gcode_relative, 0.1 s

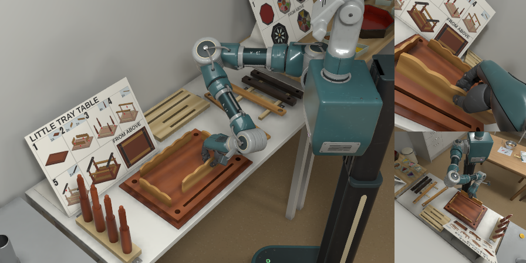R 384 -50 124, 15 -13 -98, 75 -63 20, 3, tips 14 38 124, 21 56 126, 4 56 126, -10 40 66, -21 39 60. Base. Camera 414 1136 1308, 1 -75 -66, -100 -2 1

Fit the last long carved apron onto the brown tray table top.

G91 G1 X-0.6 Y1.1 Z-6.2 A0.0 B0.0 C0.0 S0.0
